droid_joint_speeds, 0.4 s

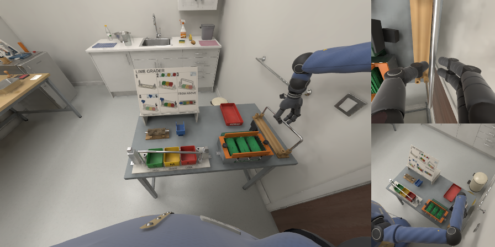R joints 121 49 -143 95 -72 10 -153, 745 -572 163, -9 -22 -97, 20 -96 20, 21, tips 0 -22 177, 15 21 178, -15 21 178. Torso joints 729. Base. Head 6 48. Camera 136 0 743, 67 7 -74, 10 -99 -1

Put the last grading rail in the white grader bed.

[0.00, 0.00, 0.00, 0.00, 0.00, 0.00, 0.00, 0.95, 0.000, 0.017, 0.000, 0.000, -0.017, 0.000, 0.000, -0.022, 0.000, 0.000, 0.000, 0.000, 0.000, 0.00, 0.00]
